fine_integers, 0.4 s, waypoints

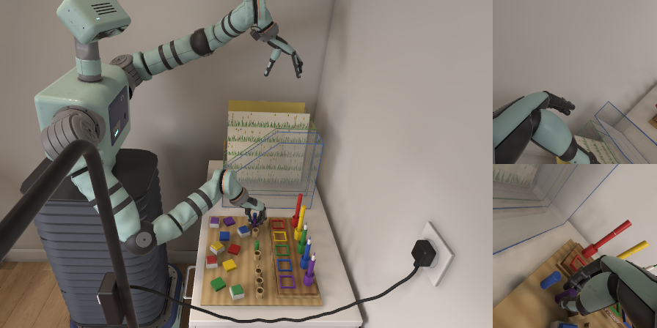R 535 -140 39, 4 0 -100, 100 0 4, 8, tips 13 28 106, 21 48 106, 6 48 106. L 601 37 490, 0 0 -100, -100 0 0, 81, tips 13 10 103, 18 -89 104, 3 -90 105. Camera 444 -965 799, 5 84 -54, 100 -3 5
53504,-13960,3867,22036,21960,478,778,1272,2787,10565,2095,4813,10612,559,4836,10638,60085,3663,48963,-22209,22202,3,8060,1270,1031,10332,1783,-8905,10425,341,-8955,10524

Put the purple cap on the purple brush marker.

54456,-15397,7894,22039,21961,468,0,1346,3543,10323,1948,4617,10483,559,4527,10450,60108,3654,48953,-22208,22201,14,8060,1270,1031,10332,1783,-8905,10425,341,-8955,10524
